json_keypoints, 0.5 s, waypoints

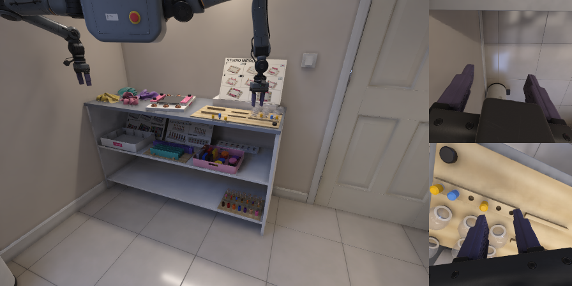R 55 -647 926, 0 0 -100, -18 98 0, 38. L 301 450 991, 0 0 -100, -53 -85 0, 76. Base. Camera -1108 -375 1239, 90 -2 -44, -2 -100 1
{"right": {"points": [54.5, -647.1, 1045.6, 59.9, -675.5, 925.6, 49.6, -618.7, 925.6]}, "left": {"points": [300.6, 450.0, 1111.3, 275.1, 409.3, 991.3, 326.5, 490.9, 991.4]}, "base": [0.0, 0.0, 0.000]}

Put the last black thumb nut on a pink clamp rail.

{"right": {"points": [-31.6, -736.2, 1033.2, -26.3, -764.8, 913.3, -36.5, -708.0, 913.2]}, "left": {"points": [300.7, 450.0, 1111.5, 275.2, 409.3, 991.4, 326.6, 490.9, 991.6]}, "base": [-0.1, -0.2, 0.000]}
